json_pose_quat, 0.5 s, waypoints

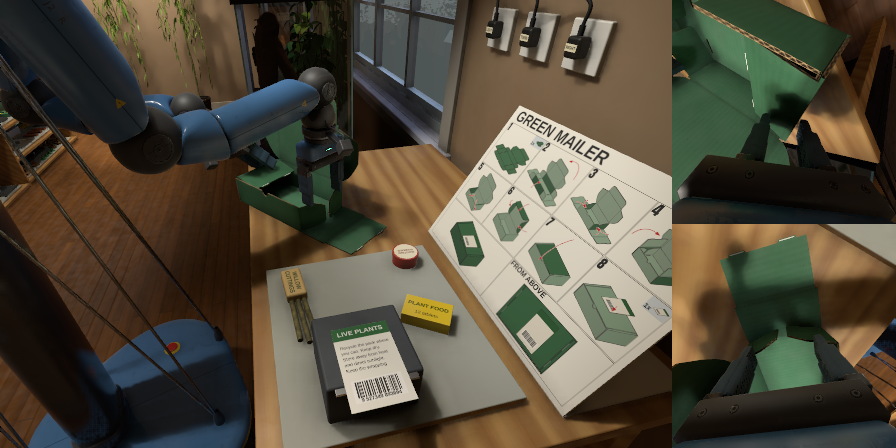R 507 -127 835, 0 -1 -100, -96 -28 0, 79. L 456 88 831, 68 -13 -72, -30 85 -43, 38. Base. Camera 180 -774 1239, 40 72 -56, 86 -50 -3
{"right": {"position": [0.507, -0.127, 0.835], "rotation": [0.004, 0.799, -0.601, 0.002], "gripper": 0.079}, "left": {"position": [0.456, 0.088, 0.831], "rotation": [0.338, -0.222, 0.901, -0.155], "gripper": 0.038}, "base": [0.000, 0.000, 0.000]}

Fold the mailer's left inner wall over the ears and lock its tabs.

{"right": {"position": [0.507, -0.128, 0.826], "rotation": [0.008, 0.799, -0.601, -0.003], "gripper": 0.080}, "left": {"position": [0.463, 0.084, 0.805], "rotation": [0.370, -0.144, 0.913, 0.097]}}
